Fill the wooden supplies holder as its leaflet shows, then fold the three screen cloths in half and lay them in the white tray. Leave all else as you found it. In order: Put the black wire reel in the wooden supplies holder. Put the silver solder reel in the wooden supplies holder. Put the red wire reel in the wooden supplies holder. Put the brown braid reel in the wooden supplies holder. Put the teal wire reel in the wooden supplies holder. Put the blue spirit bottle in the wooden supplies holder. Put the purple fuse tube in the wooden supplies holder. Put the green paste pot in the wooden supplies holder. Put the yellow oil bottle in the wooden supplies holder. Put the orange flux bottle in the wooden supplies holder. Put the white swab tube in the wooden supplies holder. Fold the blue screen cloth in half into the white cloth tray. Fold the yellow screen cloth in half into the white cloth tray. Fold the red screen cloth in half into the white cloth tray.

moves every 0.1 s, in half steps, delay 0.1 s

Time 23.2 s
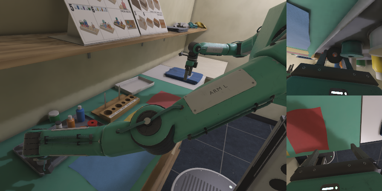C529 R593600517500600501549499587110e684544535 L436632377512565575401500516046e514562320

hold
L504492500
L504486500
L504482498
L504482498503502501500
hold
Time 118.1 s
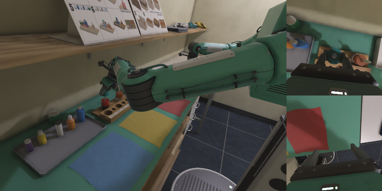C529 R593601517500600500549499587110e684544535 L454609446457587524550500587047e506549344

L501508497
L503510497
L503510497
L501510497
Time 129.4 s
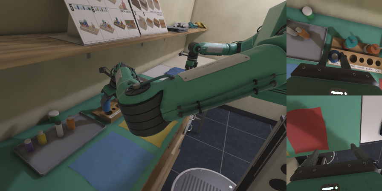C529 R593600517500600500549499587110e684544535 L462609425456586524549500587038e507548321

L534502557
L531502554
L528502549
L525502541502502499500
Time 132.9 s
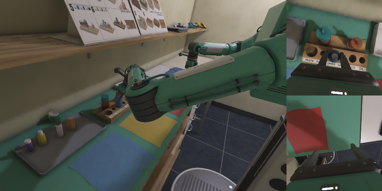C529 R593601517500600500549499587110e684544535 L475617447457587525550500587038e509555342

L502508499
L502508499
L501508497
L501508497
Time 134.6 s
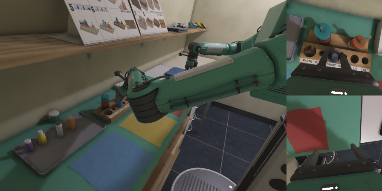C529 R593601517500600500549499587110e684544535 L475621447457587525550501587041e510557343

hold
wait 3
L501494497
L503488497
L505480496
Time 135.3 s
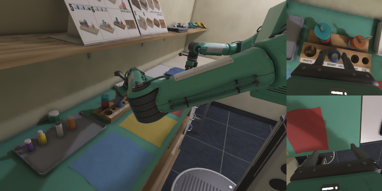C529 R593601517500600500549499587110e684544535 L475621447457587524550501587054e510557343

L507474497502500499500
L509466496
L508462494
L507458490
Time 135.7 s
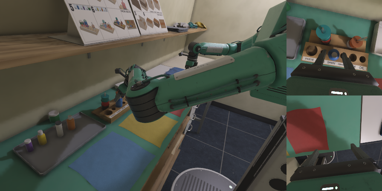C529 R593601517500600500549499587110e684544535 L476616447457587525550500587054e509555341

L504460485502498499500
L492468473
L482480460500498500500
L469492446
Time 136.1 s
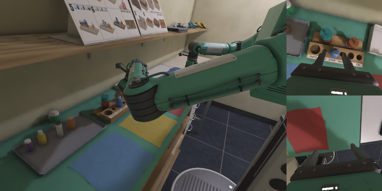C529 R593601517500600500549499587110e684544535 L476609444457587525549499587054e508552337

L461500436500498500500
L453504429500496500500
L451504424
L450504422500496500500
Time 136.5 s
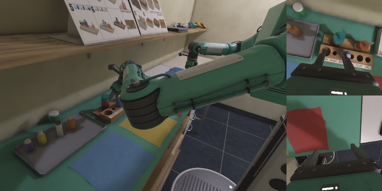C529 R593601517500600500549499587110e684544535 L470608434456587524548500588054e507550327

L450504422
L451504424501496502500
L451504424
L453504425500496500500
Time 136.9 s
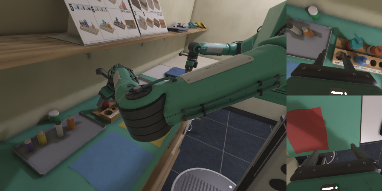C529 R593600517500600500549499587110e684544535 L458609417455586523546500589054e508548315

L456504430
L459502437500498500500
L464502444500498500500
L468500448
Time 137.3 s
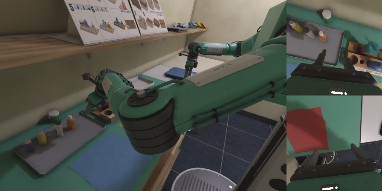C529 R593600517500600500549499587110e684544535 L448610402455587522544500590054e509545306

L473502453500498500500
L473500459
L477500464500498500500
L482500471
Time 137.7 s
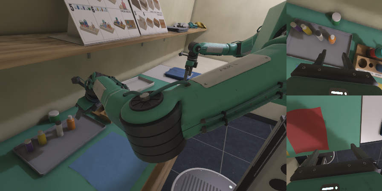C529 R593600517500600500549499587110e684544535 L442611394455587522543500590054e510544301

L487500475
L489500481
L493498485500498500500
L497498493
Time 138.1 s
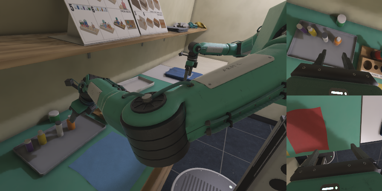C529 R593600517500600500549499587110e684544535 L438611388455587522542499591054e511543299

hold
hold
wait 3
L503498501
hold
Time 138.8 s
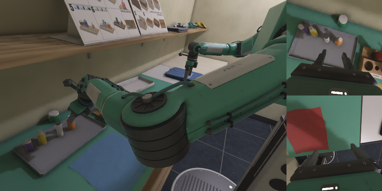C529 R593600517500600500549499587110e684544535 L437611387455587521542499591054e511543299

hold
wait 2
R502496499
Re496510502 Le497504499
Re495518502 Le497510497
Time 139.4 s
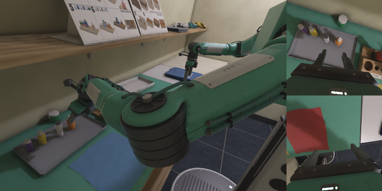C529 R593600517500600500549499587110e684544535 L437611387455587521542499591054e511543299

Re495522502 L502496499e497516497
Re495522502 Le498518496
Re495526504 Le497522497
Re494530505 Le497524497
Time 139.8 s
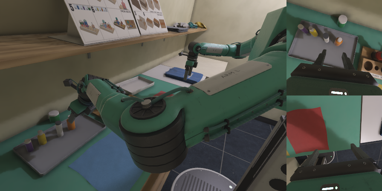C529 R593600517500600501549499587110e683547536 L437611387455587521542499591054e511545298

Re494534505 Le497526497
Re491534504 Le497528497
Re491536504 Le497528497
Re491536504 Le497528497
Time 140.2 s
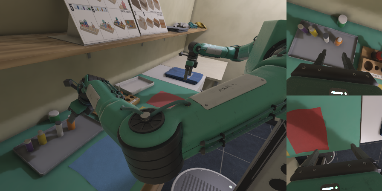C529 R593600517500600501549499587110e683553537 L437611387455587521542500591054e510550296

Re489536505 Le497528499
Re489536505 Le496528500
Re489538505 Le496530500
Re489536505 Le496528500
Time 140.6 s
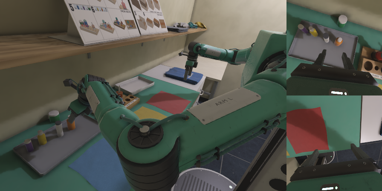C529 R593600517500600501550499587110e682560538 L437611387455587521542499591054e510556295

Re488530503 Le496524502
Re490526502 L499498498e496520502
R502500499e490522502 Le497516503
Re492518501 L502500499
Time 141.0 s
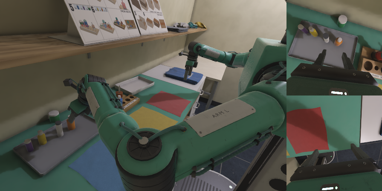C529 R593600517500600501550499587110e680566539 L437611387455587521542500591054e509561295

hold
hold
hold
L498500495500500500482
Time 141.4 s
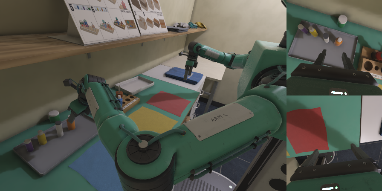C529 R593600517500600501550499587110e680568539 L437611387455587521542500591054e509562295

L491502491
L485500487
L482500484501498502500
L475500478
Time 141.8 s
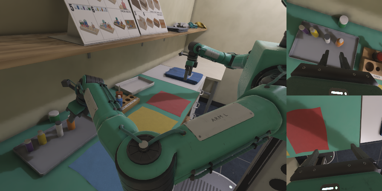C529 R593600517500600501550499587110e680568539 L436612386455587521542500591036e509562295

L470502476500498500500
L463502471500498500500
L459502468500498500500
L452502462500496500500
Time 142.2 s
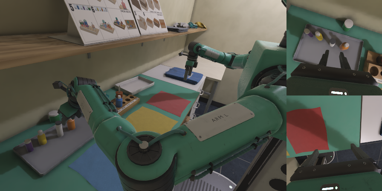C529 R593600517500600501550499587110e680568539 L429612381454587521540499592036e509562294

L447502460500496500500
L444502457501496502500
L440502454499496503500
L442502454498496501500
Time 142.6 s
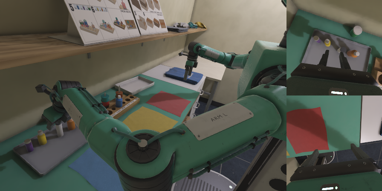C529 R593600517500600501550499587110e680568539 L418613373454587520538499593036e508562296

L446502456500496500500
R502500499 L452504462500496500500
L457504467
L464508479499498503500
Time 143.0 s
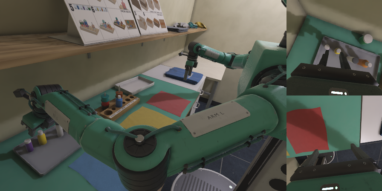C529 R593600517500600501550499587110e680568539 L406614365454587518535500594036e507562300

L469512485
L477518493
L483518497
L488514499
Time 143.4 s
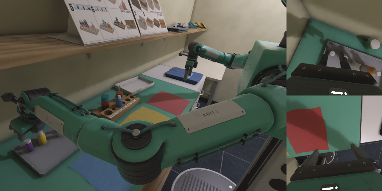C529 R593600517500600501550499587110e680568539 L399617361453586517535500594036e505564305

L494510501
hold
L501500497
hold
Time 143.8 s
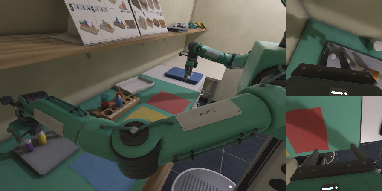C529 R593600517500600501550499587110e680568539 L397620362453586517535500594036e505565307

hold
L502500499501498497500
L502504499500498496500
L504506500498498495500
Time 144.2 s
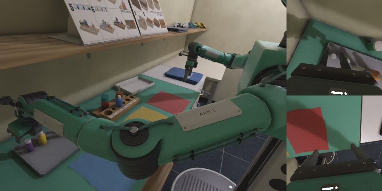C529 R593600517500600501550499587110e680568539 L397620361453587517534500594036e505565308

L506508499497496493500
L504510500498496490500
L504512498498496490500
L504514498496496491500
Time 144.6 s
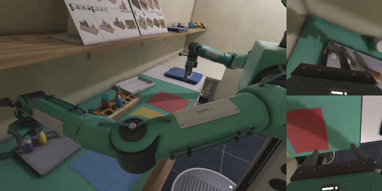C529 R593600517500600501550499587110e680568539 L397622361458589515532499595036e504565311

L505514498496494491500
L505512498498494490500
L505510498498496490500
L505508498497498493500
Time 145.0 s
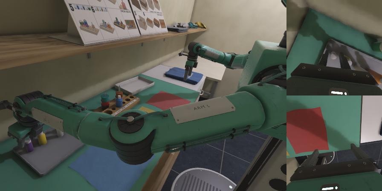C529 R593600517500600501550499587110e680568539 L397625361464592511528499596036e502565317

L504504500498498495500
hold
L502498499
hold
